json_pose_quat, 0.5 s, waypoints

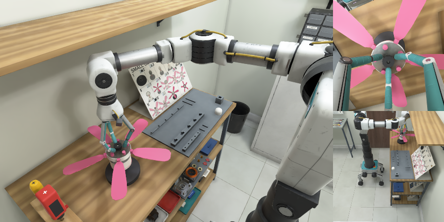R 560 154 969, -1 0 -100, 76 65 -1, 34, tips 0 -23 200, 20 11 199, -20 12 199. Base. Camera 95 470 1544, 47 -63 -61, -80 -60 0
{"arm": {"position": [0.560, 0.154, 0.969], "rotation": [0.004, -0.421, -0.907, 0.003], "gripper": 0.034, "thumb": [0.000, -0.023, 0.200], "index": [0.020, 0.011, 0.199], "middle": [-0.020, 0.012, 0.199]}, "base": [0.000, 0.000, 0.000]}

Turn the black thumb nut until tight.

{"arm": {"position": [0.560, 0.153, 0.969], "rotation": [0.005, -0.480, -0.877, 0.002], "gripper": 0.023, "thumb": [0.000, -0.018, 0.199], "index": [0.015, 0.009, 0.199], "middle": [-0.015, 0.009, 0.199]}}
